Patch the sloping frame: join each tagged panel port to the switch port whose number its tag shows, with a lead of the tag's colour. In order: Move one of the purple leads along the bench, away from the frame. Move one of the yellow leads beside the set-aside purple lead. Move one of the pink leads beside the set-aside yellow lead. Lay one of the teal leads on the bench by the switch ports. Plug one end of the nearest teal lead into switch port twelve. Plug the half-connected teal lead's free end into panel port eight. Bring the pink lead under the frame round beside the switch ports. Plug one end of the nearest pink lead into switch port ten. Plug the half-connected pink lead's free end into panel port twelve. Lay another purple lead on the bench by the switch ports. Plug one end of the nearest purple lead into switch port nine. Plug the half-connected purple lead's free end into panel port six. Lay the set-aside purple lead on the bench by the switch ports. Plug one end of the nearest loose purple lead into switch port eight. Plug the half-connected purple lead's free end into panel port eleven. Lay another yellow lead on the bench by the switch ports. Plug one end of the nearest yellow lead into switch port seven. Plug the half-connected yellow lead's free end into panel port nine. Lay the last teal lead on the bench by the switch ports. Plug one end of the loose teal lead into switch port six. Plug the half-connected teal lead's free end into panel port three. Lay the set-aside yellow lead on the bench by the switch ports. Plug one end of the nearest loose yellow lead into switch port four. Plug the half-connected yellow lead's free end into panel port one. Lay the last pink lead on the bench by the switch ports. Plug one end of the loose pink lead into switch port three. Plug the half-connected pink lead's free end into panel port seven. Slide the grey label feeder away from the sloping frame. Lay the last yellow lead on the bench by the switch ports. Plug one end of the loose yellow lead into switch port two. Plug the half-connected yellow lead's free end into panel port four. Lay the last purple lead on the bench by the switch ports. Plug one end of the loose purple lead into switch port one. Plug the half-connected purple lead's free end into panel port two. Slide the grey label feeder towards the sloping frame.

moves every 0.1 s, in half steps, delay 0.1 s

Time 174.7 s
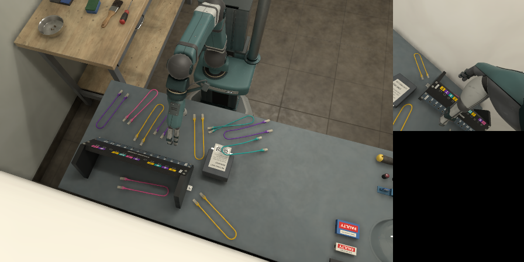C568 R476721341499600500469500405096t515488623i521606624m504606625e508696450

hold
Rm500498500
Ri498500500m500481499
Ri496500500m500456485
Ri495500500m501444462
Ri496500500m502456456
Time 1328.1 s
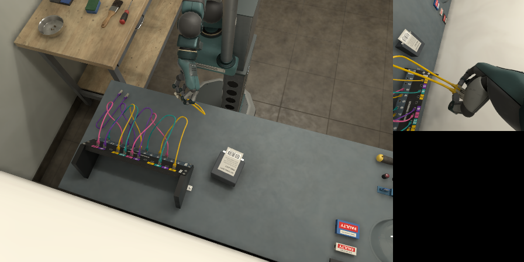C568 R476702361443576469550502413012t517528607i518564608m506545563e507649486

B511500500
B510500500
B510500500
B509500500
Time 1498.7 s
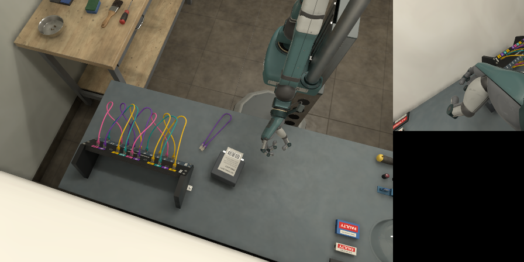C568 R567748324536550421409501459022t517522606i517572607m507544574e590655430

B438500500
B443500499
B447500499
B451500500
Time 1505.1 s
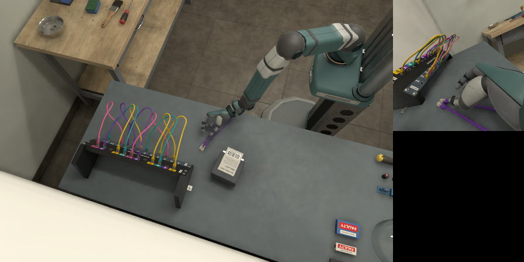C568 R500803369457536417412502547012t515527624i515565625m507544574e578705413

R502528499
R502522499
R503518501t500494500i500507500
R503510501t500490500i500511500
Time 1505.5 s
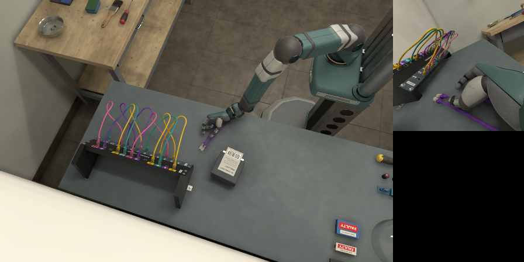C568 R500809369457536417412502547012t515527624i515565625m507544574e576709412

R504504500
R505500497t500493500
R507500497500498500500t499496500
R507500497
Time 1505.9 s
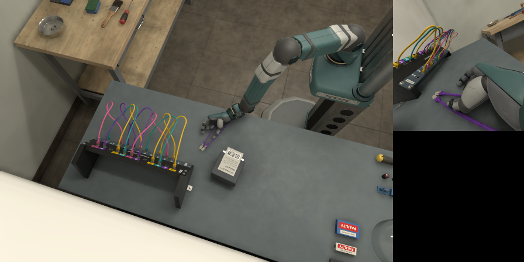C568 R501810369457536417412502547025t516519624i515575625m507544574e576710412

R506500499t499500500
R504500500
R502500499
hold
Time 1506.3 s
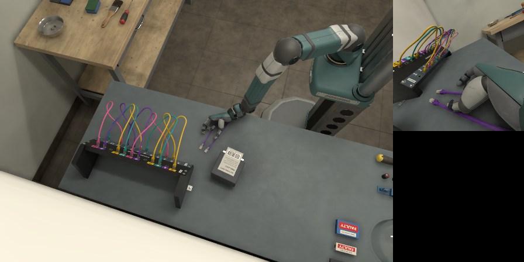C568 R502810368457536417411502546028t515517624i515576625m507544574e576710411

Rt500510500i500490500
Rt500503500i500497500
Rt500503500i500497500
Rt500503500i500496500
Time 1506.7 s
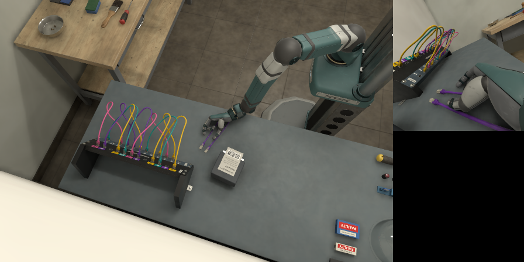C568 R502810368458536417411502546019t515523624i515571625m507544574e577710411

Ri500496500
Ri500496500
Rt500501500i500499500
Rt500504499i500495499m500500499
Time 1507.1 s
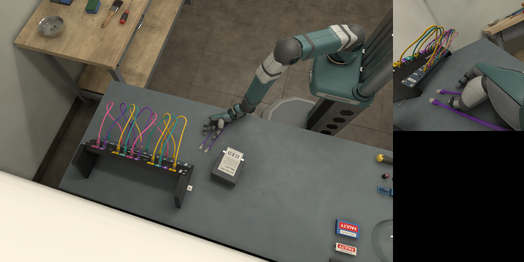C568 R502810368458536417411502546016t515525624i515568625m507544574e577710411

Rt500503500i500498500m499500500
Rt500504499i500496499
Rt500500501i500501501m500500501
Rt500503499i500497499m501500500
Rt500498501i500502501m500500501
Rt500499500i500501500
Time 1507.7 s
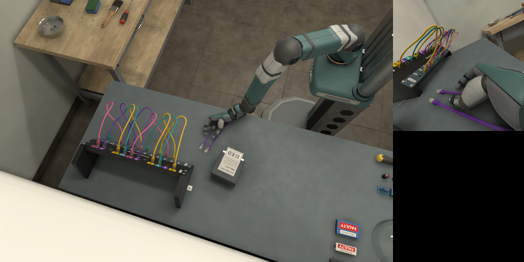C568 R502810368458536417411502546010t516529624i516564625m507544574e577710411

hold
hold
R499488498
R495476494
R486480480501498502500
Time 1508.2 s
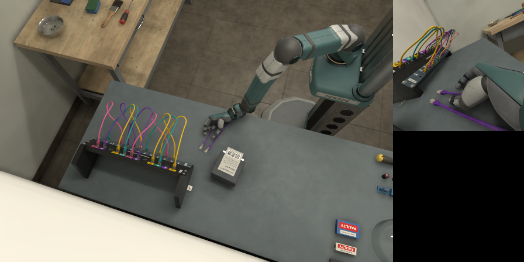C568 R502809368458536417411502546012t515527624i516566625m506544575e577709411

R478492468501496502500
R473504462499496503500
R473504462499496503500
R480508472
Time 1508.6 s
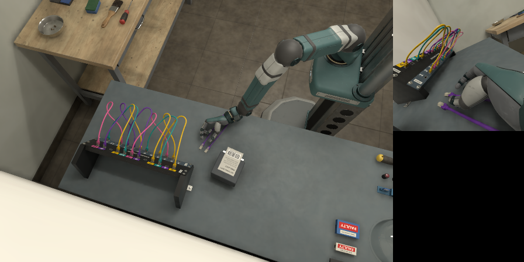C568 R497807361459535416410501544012t515527624i516566625m506544575e577710410

R488512484
R495516494500500500500
R499514498
R501508502
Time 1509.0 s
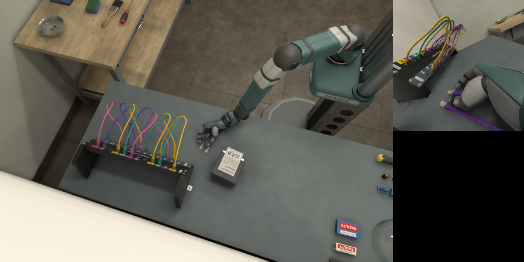C568 R495810358460535415410500543012t515527624i516566625m506544575e577714408

hold
hold
hold
Rt499505500i499496500
hold
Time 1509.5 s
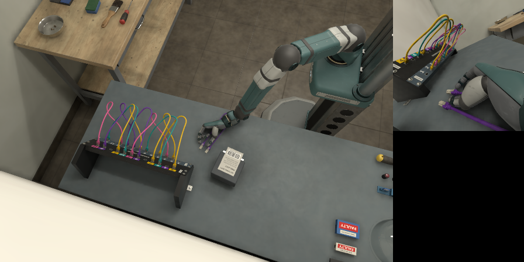C568 R495810358460535415410500543012t516527624i516566625m506544575e577715408

Ri500496500
R500502500t500504500i501495500
Rt500504500i501495500
Ri500495500
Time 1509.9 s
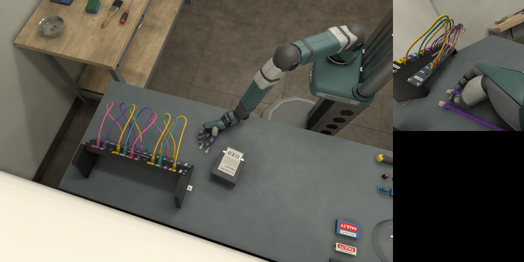C568 R495810358460535415410500543005t516533624i516561626m506544575e577715408

Rt499504500
Rt499504499i500495499m500500499
Rt500510497i502489497m500500497
Rt501516494i503483494
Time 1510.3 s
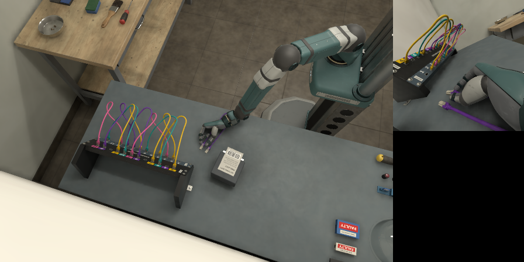C568 R495810358460535415410500543002t516534625i516559626m506544574e577715408

Rt501517494i503483493m500500497
Rm500500497
Rt500515495i502485494
Rt501517494i503484494m500500497
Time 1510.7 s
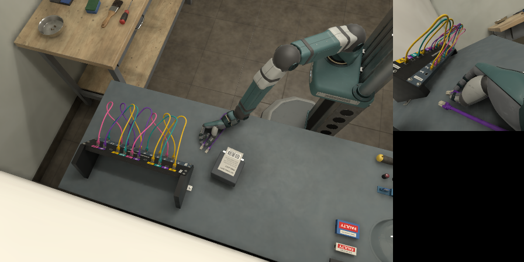C568 R495810358460535415410500543001t516535624i516557625m506544571e577715408

Rm500500497
hold
Rt500514495i502486495m500500497
Rt500512496i502489496m500500497
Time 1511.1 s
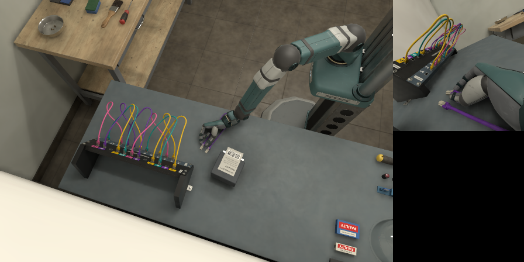C568 R495810358460535415410500543001t516535624i517557626m506545569e577715408

hold
Ri502488496m500500497
hold
R500496500
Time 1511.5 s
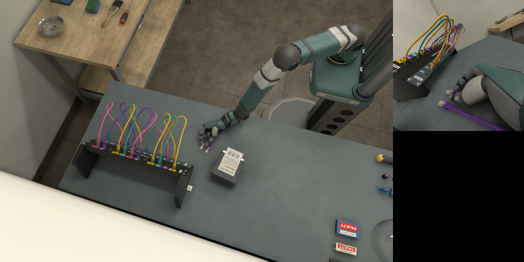C568 R495810358460535415410500543001t516535624i517558626m506545566e577715408

R498490501m501500497
R494480501t500509498i501490497
R487472500504500498500t500507498i500492497m500500499
R475468494509498496500
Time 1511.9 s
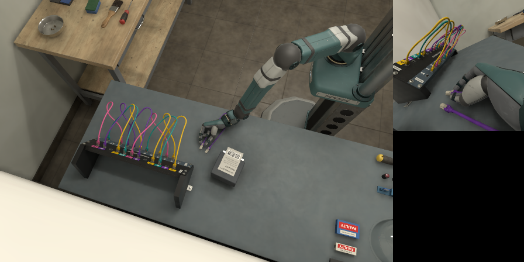C568 R494808358460535415410500543002t515535624i516558626m507545563e577714408

R463470487518496491500
R453468480525494488500
R447466476529492486500t501509497i502491497
R443462474531490486500t501511497i502490497
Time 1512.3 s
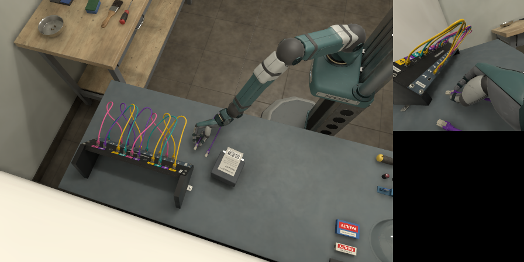C568 R486802355465549420408500540002t515535624i516558626m506545563e578708409

R443464474530488484500t501512496i502488496
R449466471526490485500t501513496i502486495
R461472470517490490500t501514495i502485494
R473478466511492495500t502516495i503483494
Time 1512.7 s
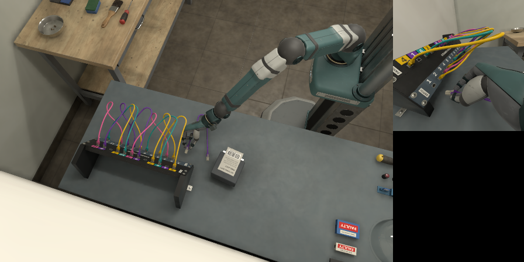C568 R476796349477567429406503533001t515535624i516558626m506545563e578707409

R482486466t501514496i502486495m500500499
R487488468500496500500t501509498i501491497
R492490473t501507498i500492497
R493492481500498500500m500500501
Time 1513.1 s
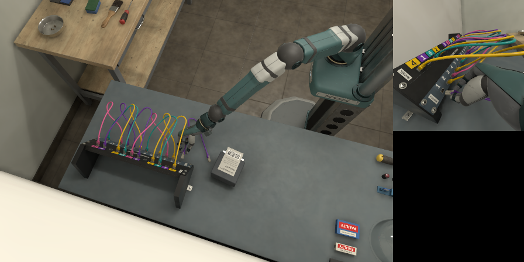C568 R473793343481570431405503530001t515535624i516558626m506545563e578711407

hold
R499500498
hold
hold
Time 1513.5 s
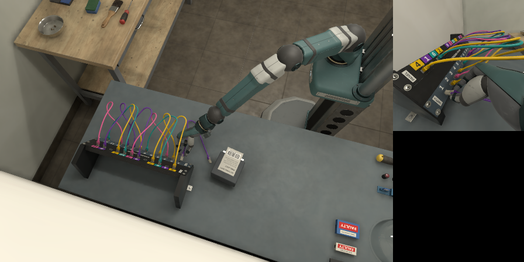C568 R472792340481570431404503529002t515535624i516558626m506545563e578713406

hold
hold
R496500500504500494500
R490500498509500487500
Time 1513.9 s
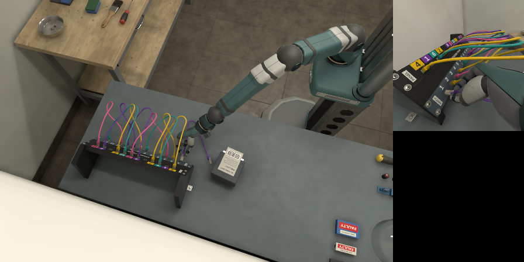C568 R472792340482570431404504529002t515535624i516558626m506545563e578713406

R488504499507500488500
R491506500504500494500
R496506500
hold
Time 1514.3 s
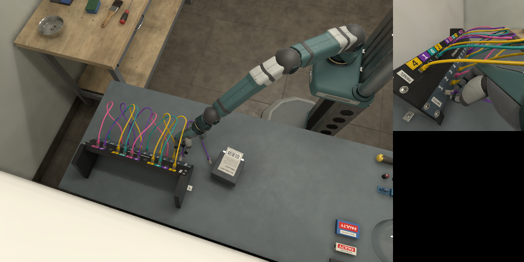C568 R470793340487574434405509529002t515535624i516558626m506545563e577718406

hold
hold
hold
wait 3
R499500503501498502500
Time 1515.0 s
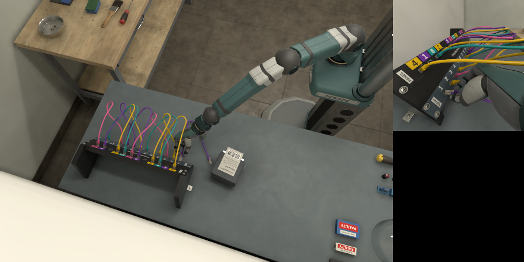C568 R470793340487574434405509529002t515535624i516558626m506545563e577718406

R500500500503496505500
R500500500t502508498
R500502500
hold
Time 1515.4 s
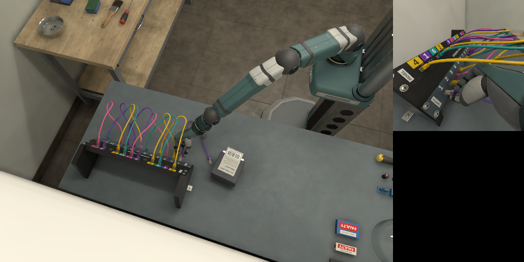C568 R470793340486574434404506528002t515535624i516558626m506545563e577718406

hold
hold
hold
R500500500
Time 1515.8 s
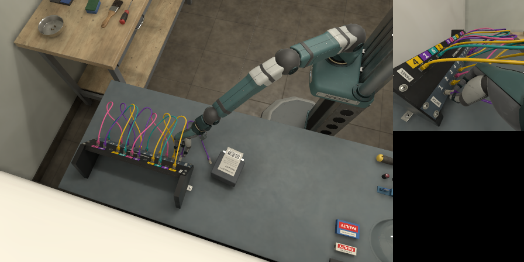C568 R470794340486574435404506528002t515535625i516558626m506545563e577718406

R502500499501498502500
R500502500
R499502498
hold
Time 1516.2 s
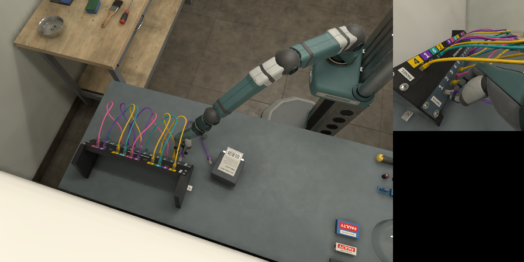C568 R470794340486574435404505527002t515535625i516558626m506545563e577718406

R500500500
hold
hold
hold
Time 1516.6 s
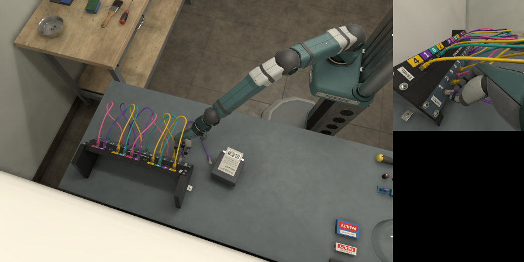C568 R470794339486574435404505527002t515535625i516558626m506545563e577719405

R499500498
hold
R499502498
hold
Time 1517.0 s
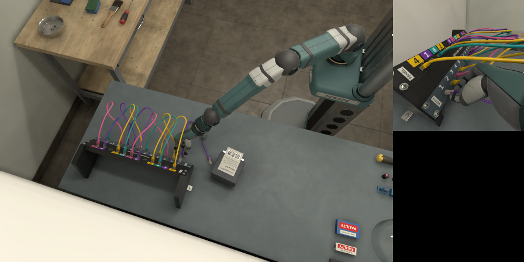C568 R470794339486574435404505527002t515535625i516558626m506545563e577719405

R499502498
hold
hold
R499502498t501510497i502490497
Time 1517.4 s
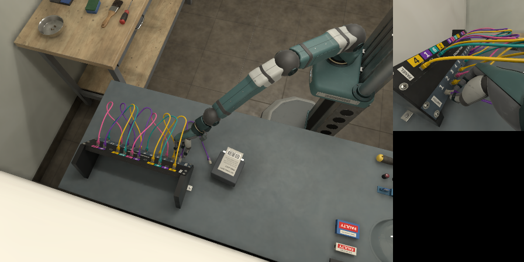C568 R469795339486574435404505527002t515535625i516558625m506545563e577720405

Rt500508498i501492498
Rt501510497i502490497
Rt501511496i502489496
Rt501513496i502487495m500500499
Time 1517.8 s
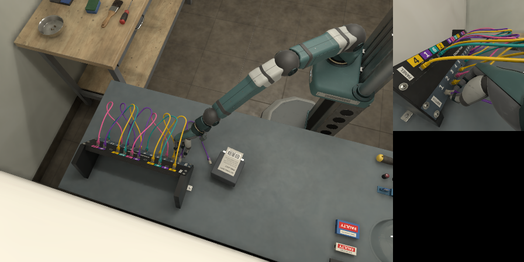C568 R469795339486574435404505527002t515535624i516558626m506545563e577720405

Rt502515496i502485495
Rt502516495i502484494
Rt502517494
Ri503483493
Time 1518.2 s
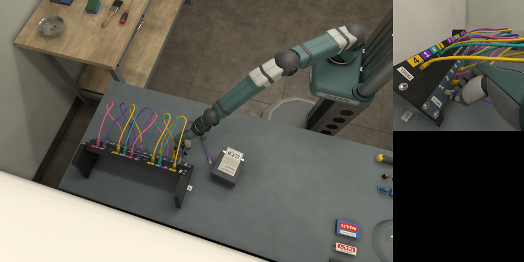C568 R469795339486574435404505527001t514535625i516557626m506545563e577720405

R499500498503500496500
R497500499504498494500
R497500499506498493500
R499500498505498496500
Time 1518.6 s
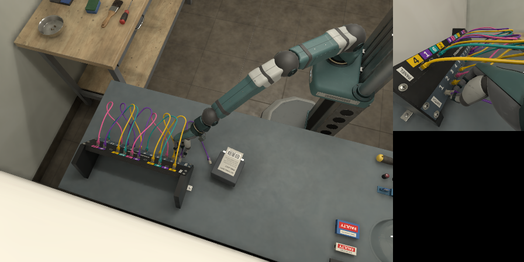C568 R469795339488576436404507527001t514535624i516557625m506545563e577721405

R499500498505498497500
R498500496505496497500t502513496i502487496
Rt501508498i501492498
R498500496503498496500t501509497i501491497
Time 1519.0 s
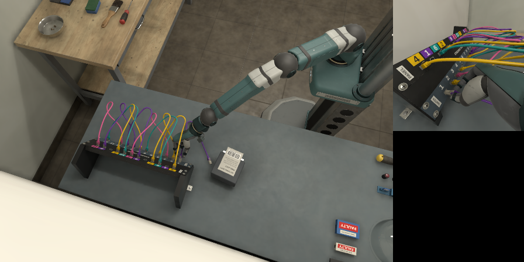C568 R469795339491578439404508525001t514535624i516557626m506545563e576723405

R498500496t502511497i502489496
R499502494t502513496i502487495
Rt502515496i502486495
Rt502517495i503485495
